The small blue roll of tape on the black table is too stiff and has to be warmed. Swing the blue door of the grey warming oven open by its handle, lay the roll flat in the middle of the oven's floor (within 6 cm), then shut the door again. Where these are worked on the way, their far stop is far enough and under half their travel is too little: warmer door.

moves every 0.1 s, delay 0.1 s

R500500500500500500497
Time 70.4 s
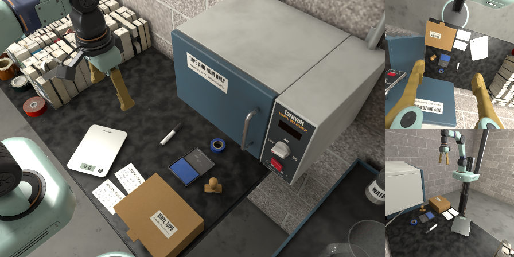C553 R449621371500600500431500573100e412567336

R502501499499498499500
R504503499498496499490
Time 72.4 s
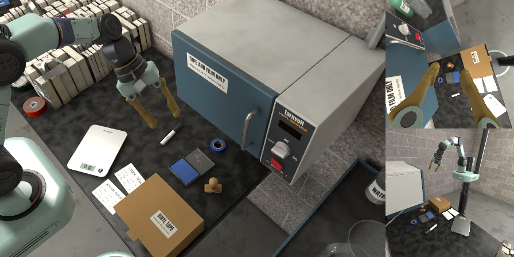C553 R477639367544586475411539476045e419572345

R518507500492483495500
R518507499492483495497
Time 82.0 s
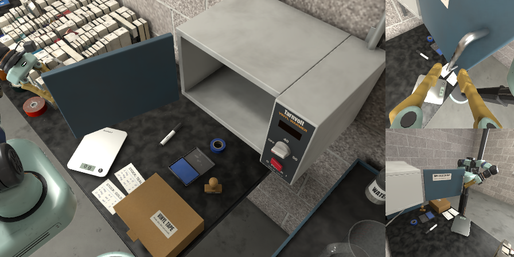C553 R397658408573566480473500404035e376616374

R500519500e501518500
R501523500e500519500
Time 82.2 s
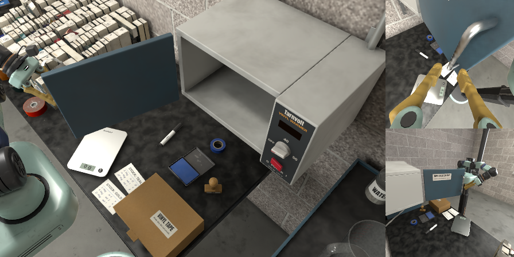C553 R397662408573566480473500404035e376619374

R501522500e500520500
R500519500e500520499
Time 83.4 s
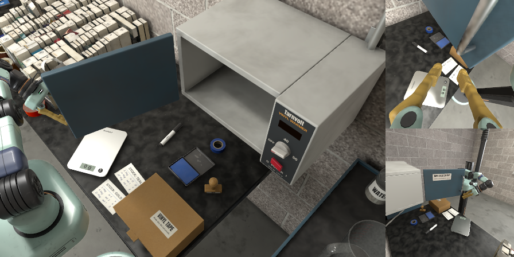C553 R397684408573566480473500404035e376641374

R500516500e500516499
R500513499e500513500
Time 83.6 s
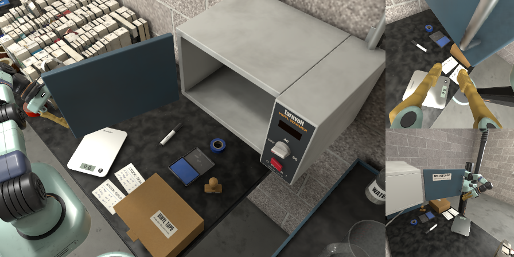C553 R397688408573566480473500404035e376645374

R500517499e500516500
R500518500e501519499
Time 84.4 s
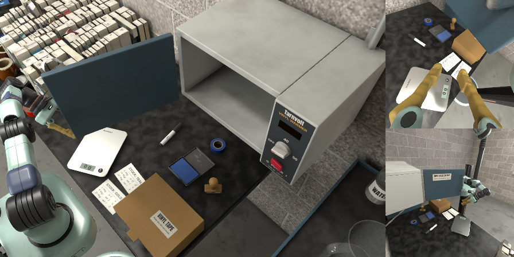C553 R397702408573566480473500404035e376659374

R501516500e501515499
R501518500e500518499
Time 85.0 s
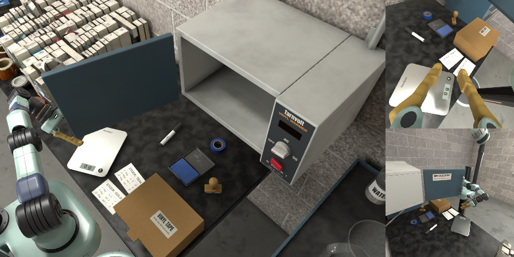C553 R397713408573566480473500404035e376670374

R500516499e500515500
R500517500e501518499
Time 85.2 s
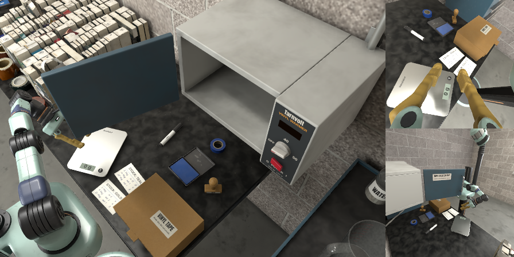C553 R397717408573566480473500404035e376673374

R500519500e500520500
R500518500e500520499
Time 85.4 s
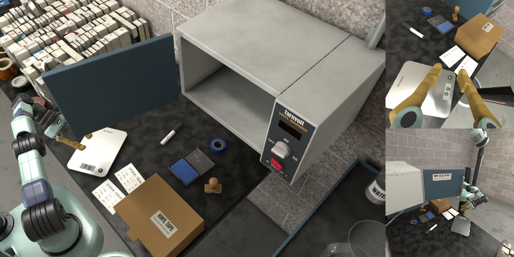C553 R397720408573566480473500404035e376677374

R500520500e501520499
R500520500e501519500
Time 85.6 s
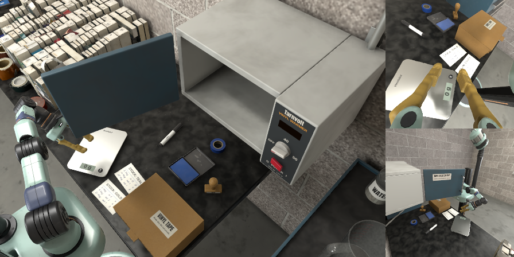C553 R397724408573566480473500404035e376681374

R501516500e500515500
R500514500e501514499
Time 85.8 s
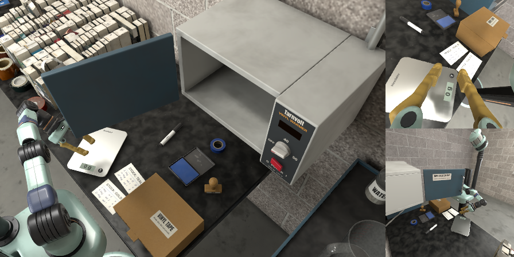C553 R397728408573566480473500404035e376685374

R500514500e501515499
R500515500e501516499
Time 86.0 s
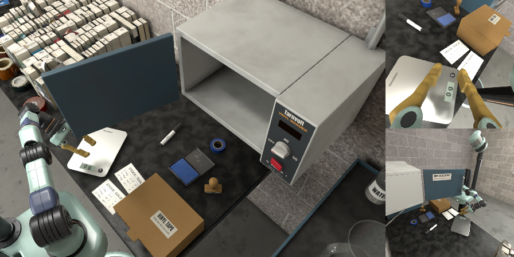C553 R397731408573566480473500404035e376688374

R500516500e501516499
R500516500e501516499
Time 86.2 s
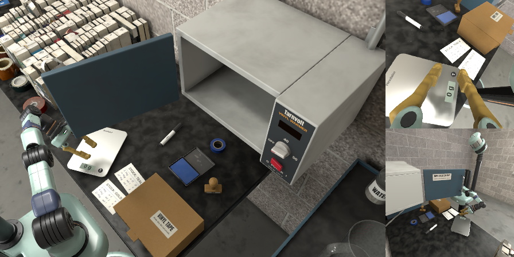C553 R397735408573566480473500404035e376692374

R500515500e501515499
R500514500e501514499
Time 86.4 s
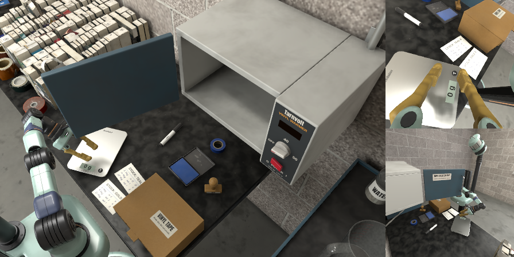C553 R397738408573566480473500404035e376695374

R500512500e501512499
R500509500e501510499
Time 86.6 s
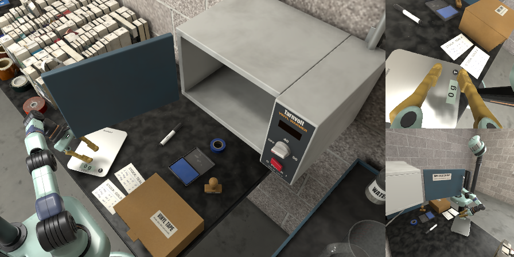C553 R397741408573566480473500404035e376698374

R501505500e501508499
Re501505499
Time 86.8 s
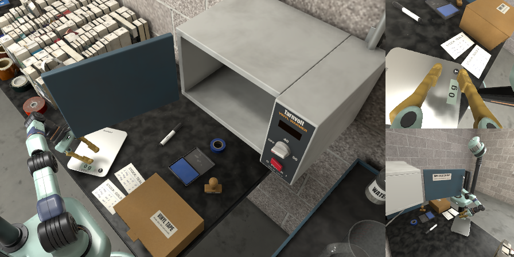C553 R397742408573566480473500404035e376700374

hold
R500500499
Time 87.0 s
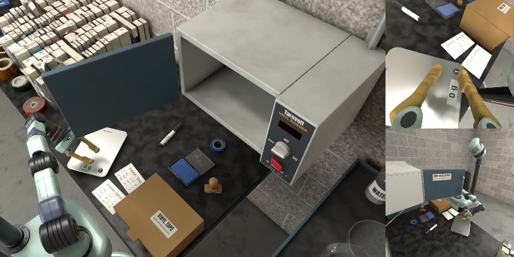C553 R397742408573566480473500404035e376701374

hold
hold
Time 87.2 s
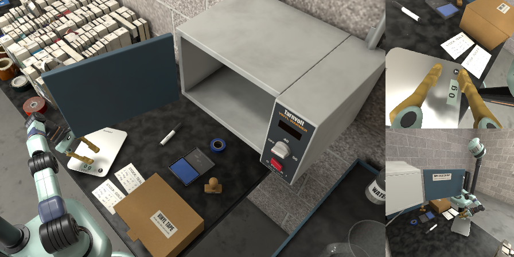C553 R397742408573566480473500404035e376701374

R509502504500500499504
R520503509500499497512
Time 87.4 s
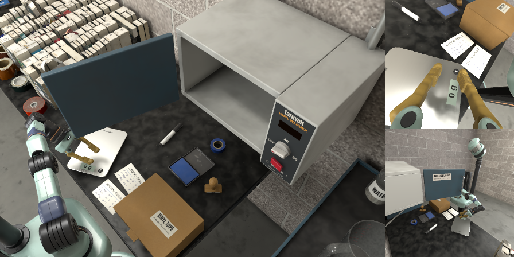C553 R398743408573566480473500404035e376701374

R532504513499498496500
R540503516499497495521
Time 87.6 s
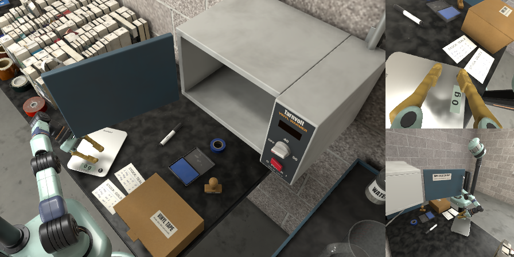C553 R403743410575564480474500403035e378702374

R546502517499497494500
R549502518499497493509
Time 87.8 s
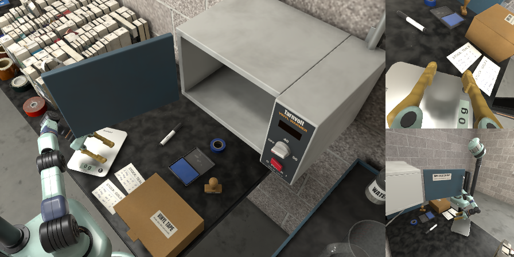C553 R412744413577561481476500403056e381702376

R551502517499496493500
R552502517499495493509
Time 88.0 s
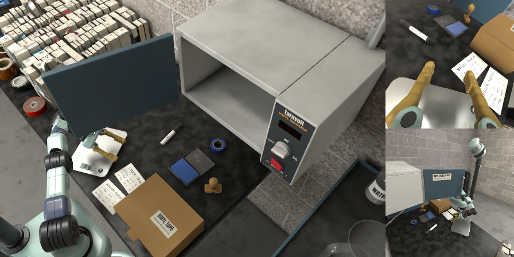C553 R423745416580557481478500403065e386704377

R552501516500495493500
R552501515500495494509
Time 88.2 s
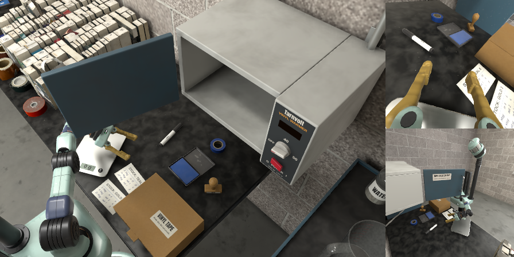C553 R434745419583553483481499402074e391706378

R552500514500494495500
R552500512500493495500
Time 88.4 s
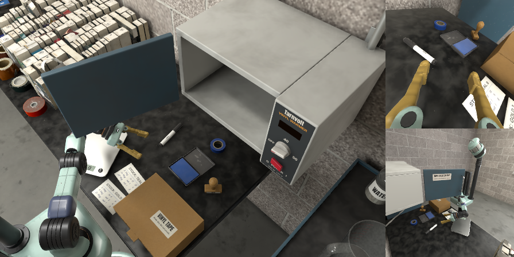C553 R445745421586550486484500401083e396708379

R553500511500493495500
R553500510500493496500
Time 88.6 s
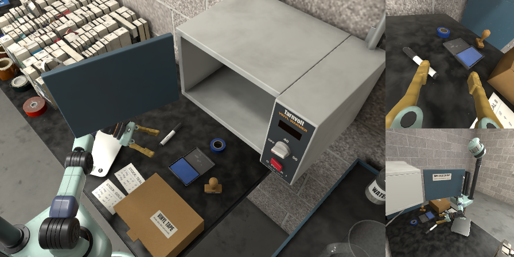C553 R456745423588547489488500401083e401707379

R553500508500492497500
R553500506500491498500
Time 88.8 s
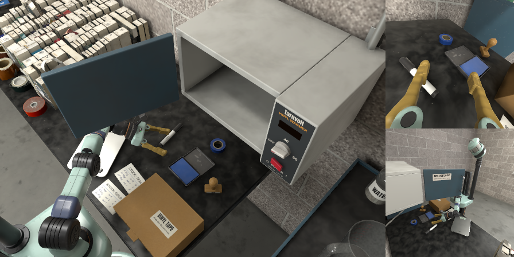C553 R467745424589545493493500400083e406708379

R553499504500489499500
R553498502500488500500
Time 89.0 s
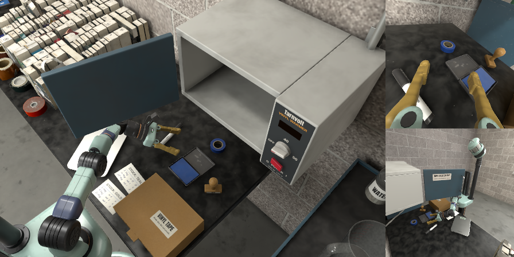C553 R478745424590544499499499400083e412706378

R550497500500487501500
R546497498500486502500
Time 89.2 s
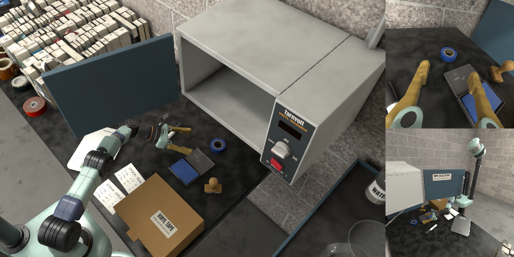C553 R489745424590544506508499400083e418703376

R536497498500487502500
R525499498501490501500
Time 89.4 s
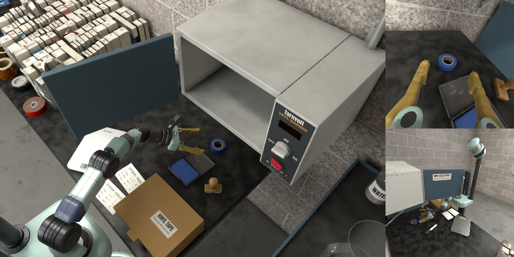C553 R498744423588546515517499402083e423699373

R513500500
R504500500500498500500
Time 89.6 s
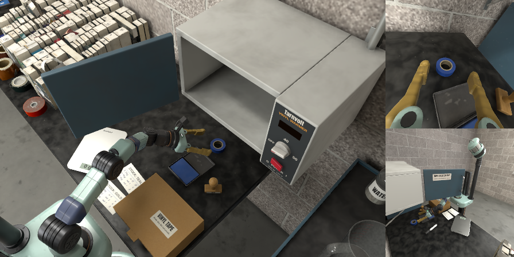C553 R503744423586546520523499403083e427697371

hold
R500499500
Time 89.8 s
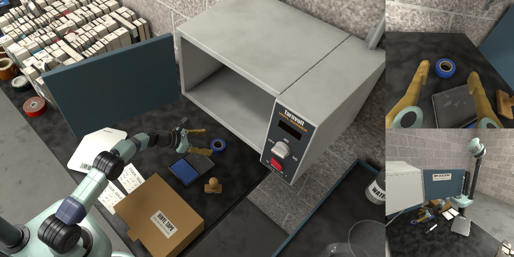C553 R503744423586546521524499403083e428697370

hold
hold
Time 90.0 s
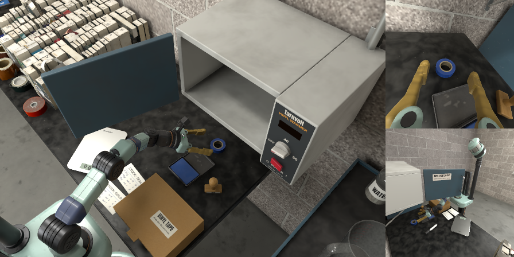C553 R503744423586546521524499403083e428697370

R509506503500495500500
R519512506501489500500
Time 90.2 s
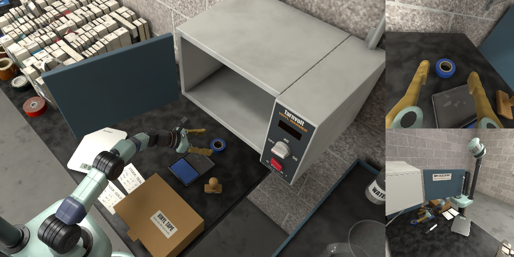C553 R503744423586546522525499403083e428697370

R524519509501485500500
R523523510501483500500
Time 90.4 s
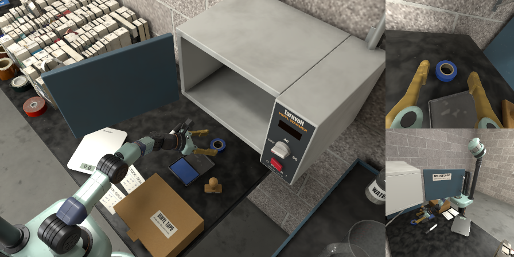C553 R508747424584546530534500406083e430699369

R517521509501484499500
R511517507501488498500
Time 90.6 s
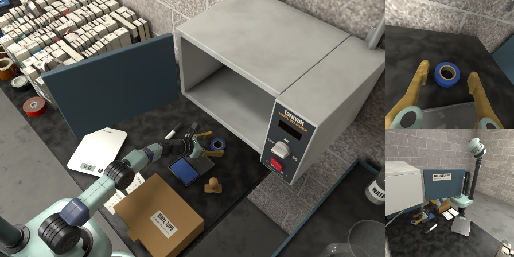C553 R512753426580546540545500411083e434705367

R505510504501493498500
hold
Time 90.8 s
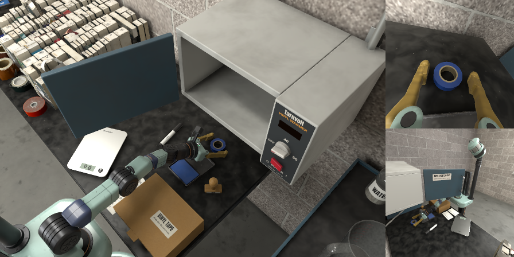C553 R514756427577544546551500414083e436711365

hold
R500500500500500500468
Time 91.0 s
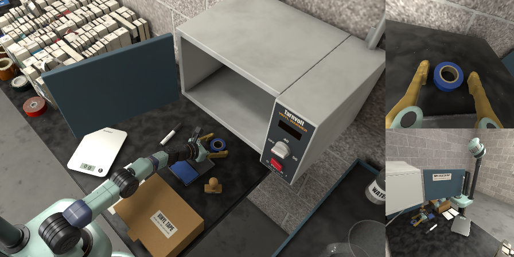C553 R514756428577544547552500415083e437713364

hold
hold
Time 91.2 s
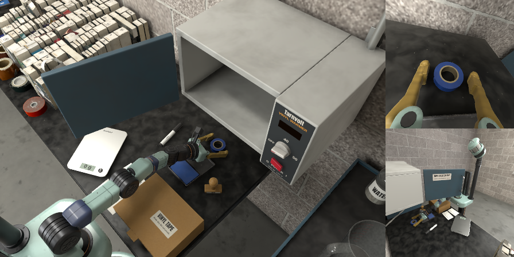C553 R514756428577544547552500415083e437713364

hold
hold
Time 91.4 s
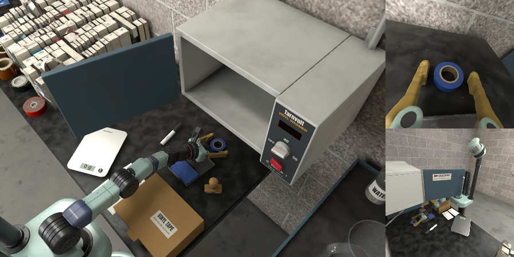C553 R514756428577544547552500415083e437713364

hold
hold
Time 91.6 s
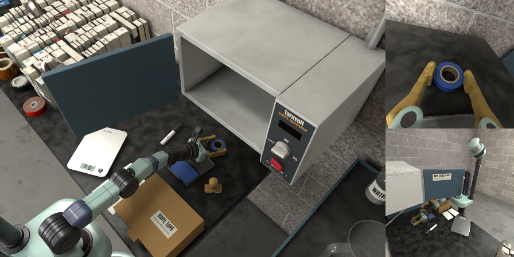C553 R514756428577544547552500415058e437713364

hold
R500500499500500500492
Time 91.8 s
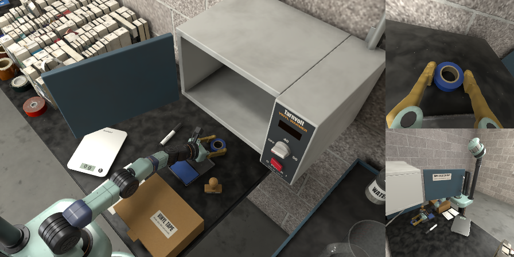C553 R514756428577544547552500415058e437713364

hold
hold
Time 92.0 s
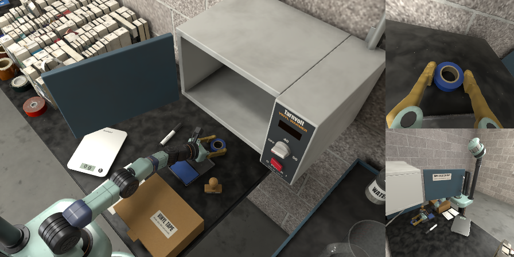C553 R514756427577544547552500415057e437713364

R500500500
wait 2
R500490500
R500479500500501500500
